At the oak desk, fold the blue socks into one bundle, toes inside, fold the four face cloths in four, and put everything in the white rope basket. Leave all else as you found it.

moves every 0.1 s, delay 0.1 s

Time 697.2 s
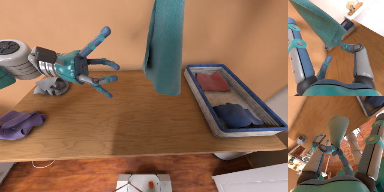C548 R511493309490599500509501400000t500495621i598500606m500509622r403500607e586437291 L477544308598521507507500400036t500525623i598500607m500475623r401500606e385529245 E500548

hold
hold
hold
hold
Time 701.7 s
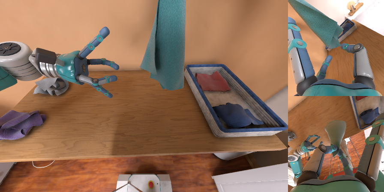C548 R511493311503600504536502407000t500495621i598500606m500509622r403500607e580436292 L477544309598519507507500400036t500525623i598500607m500475623r401500606e385529245 E500548

R500498503503488494500 L499499500
R500498503503489494500e491495499 L499500500500500499500
R500498502502489494500
R500498502503489494500 L499499499500500499500
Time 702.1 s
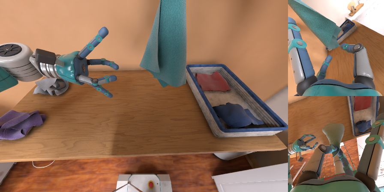C548 R511492313512599509552501415000t500495621i598500606m500509622r403500607e576435292 L476545309598518507507500400036t500525623i598500607m500475623r401500606e386530245 E500548

R501498503504489495500 L499499500
R501498502505489495500
R501498502506490495500 L500500499500500499500
R500498502506490495500 L500500499
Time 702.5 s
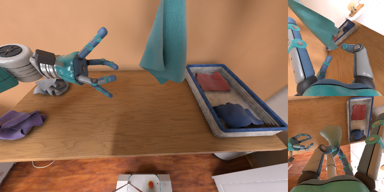C548 R512492315517597517566501425000t500495621i598500606m500509622r403500607e573433292 L476545309598517507507500400036t500525623i598500607m500475623r401500606e386530244 E500548

R500497503505489495500 L499500499500500499500e505504497
R501498503505489495500 L499499500e506505496
R501498503506490495500 L499500500500500499500e506506496
R501498502506490495500 Le506505496
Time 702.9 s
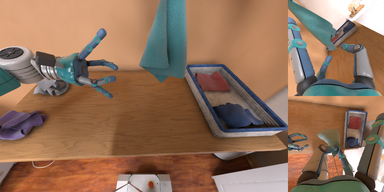C548 R512492317521594528577502436000t500495621i598500606m500509622r403500607e572432292 L476545310599516507507500400036t500525623i598500607m500475623r401500606e388532243 E500548

R501498502505490495500
R501498502504492496500 L500499500501500499500
R501498501503494497500 L500500500e505505497
R500498501502495498500 Le505505496
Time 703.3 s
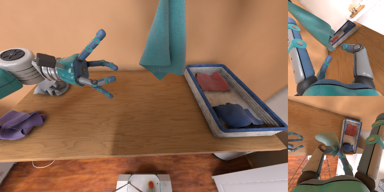C548 R513491318523590537585500447000t500495621i598500606m500509622r403500607e571431291 L476546310599514507507500400036t500525623i598500607m500475623r401500606e390533242 E500548

hold
hold
R501499499501500500500
hold
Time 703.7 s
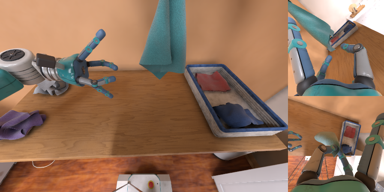C548 R513491319523589539587500450000t500495621i598500606m500509622r403500607e571430291 L476546310599514507507500400036t500525623i598500607m500475623r401500606e391534241 E500548

hold
hold
hold
hold
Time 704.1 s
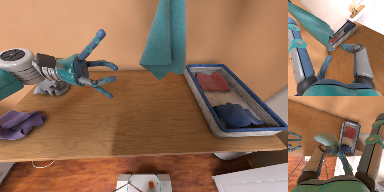C548 R513491319523589540587500450000t500495621i598500606m500509622r403500607e572430291 L476546310599514507507500400036t500525623i598500607m500475623r401500606e391534241 E500548

hold
hold
hold
hold
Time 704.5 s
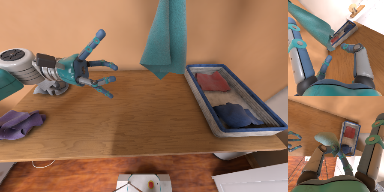C548 R513491319523589540587500450000t500495621i598500606m500509622r403500607e572430291 L476546310599514507507500400036t500525623i598500607m500475623r401500606e391534241 E500548

hold
hold
hold
hold
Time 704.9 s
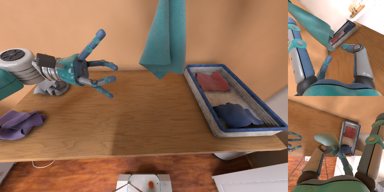C548 R513491319523589540587500450000t500495621i598500606m500509622r403500607e572430291 L476546310599514507507500400036t500525623i598500607m500475623r401500606e391534241 E500548

hold
hold
hold
R500494499 L502496498500498499500
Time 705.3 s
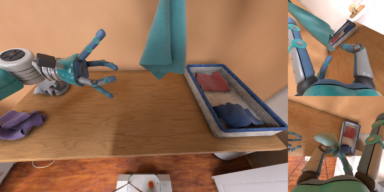C548 R513491319523589540587500450000t500495621i598500606m500509622r403500607e572430291 L476546310599514507507500400036t500525623i598500607m500475623r401500606e391534241 E500548

R500489499 L505492496500497498500
R500484498 L509489495500496498500
R500482498 L511488495500495498500
R500480499e500489494 L514486494501494497500
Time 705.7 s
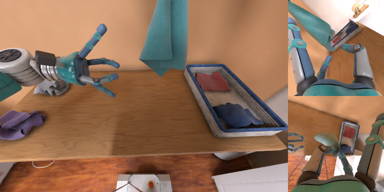C548 R513486319523589540587500450000t500495621i598500606m500509622r403500607e572428290 L478543309599512512512500401036t500525623i598500607m500475623r401500606e391535239 E500548

R500480499 L516485495501493496500
R500483499 L517487496500492496500
R500487499 L518489497501493496500
R500490500 L519491499501494495500
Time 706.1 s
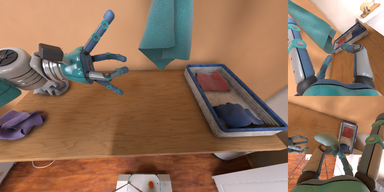C548 R513479319523589540587500450000t500495621i598500606m500509622r403500607e572424288 L485537307597507522522500403036t500525623i598500607m500475623r401500606e393537236 E500548

R500493499 L519492501501495495500
R500495499 L520493502502496495500
R500495499 L521494502502496495500
L519496503501496495500
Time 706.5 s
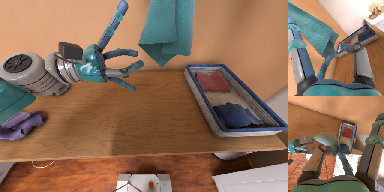C548 R513476319523589540587500450000t500495621i598500606m500509622r403500607e572423287 L495534308595497530530500405036t500525623i598500607m500475623r401500606e402541234 E500548

R500497499 L516497504501496496500
L514497503501497497500
L510498502501498498500
L505499501
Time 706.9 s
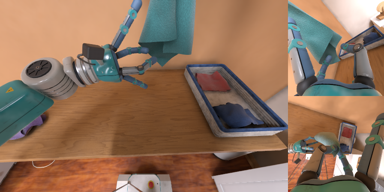C548 R513476319523589540587500450000t500495621i598500606m500509622r403500607e572423287 L501533310594493534534500406036t500525623i598500607m500475623r401500606e408543234 E500548

L502499500500500499500
hold
hold
hold
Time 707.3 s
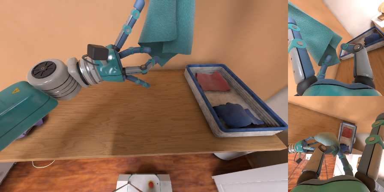C548 R513476319523589540587500450000t500495621i598500606m500509622r403500607e572423287 L502533310594491534534500406036t500525623i598500607m500475623r401500606e410544234 E500548

hold
L499499499
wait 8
L502498500
L505498502
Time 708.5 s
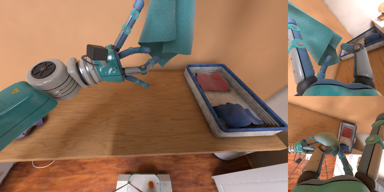C548 R513476319523589540587500450000t500495621i598500606m500509622r403500607e572423287 L502533310594492534534500406036t500525623i598500607m500475623r401500606e410544234 E500548

L509498503
L512497504500501501500
L513496505
L514497505
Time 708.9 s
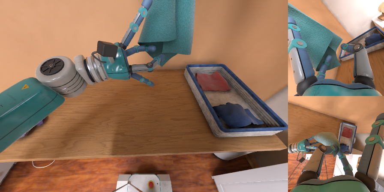C548 R513476319523589540587500450000t500495621i598500606m500509622r403500607e572423287 L506532312594492533533500406036t500525623i598500607m500475623r401500606e411544237 E500548

L514498505
L513497505500501501500
L509497503
L506497502
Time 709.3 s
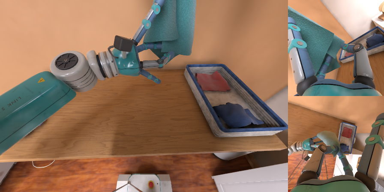C548 R513476319523589540587500450000t500495621i598500606m500509622r403500607e572423287 L512532315594493532533501405036t500525623i598500607m500475623r401500606e415543242 E500548

hold
L501499499
hold
hold
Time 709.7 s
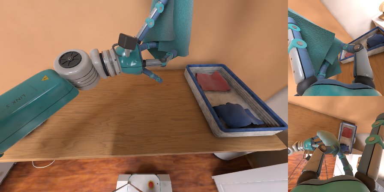C548 R513476319523589540587500450000t500495621i598500606m500509622r403500607e572423287 L513532315594493533533500405036t500525623i598500607m500475623r401500606e416542243 E500548

hold
hold
hold
hold
